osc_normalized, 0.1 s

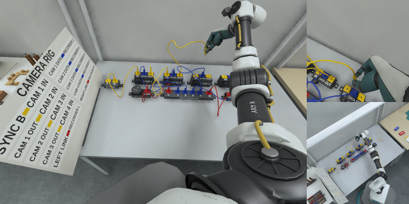R 525 -620 1005, 5 42 -91, 90 -40 -14, 1, tips 15 35 125, 16 57 126, 6 45 63, -10 42 57, -22 42 52. Base. Head -29 50. Camera 89 -43 1402, 52 -31 -80, -48 -88 3

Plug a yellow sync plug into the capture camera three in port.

[0.005, 0.019, -0.078, 0.066, -0.083, 0.014, 1.00, 0.000, 0.000, 0.000, 0.000, 0.000, 0.000, 0.000, 0.000, 0.000, 0.000, 0.000, 0.000, 0.000, 0.000, 0.000, 0.000, 0.000, 0.000, 0.000, 0.000]
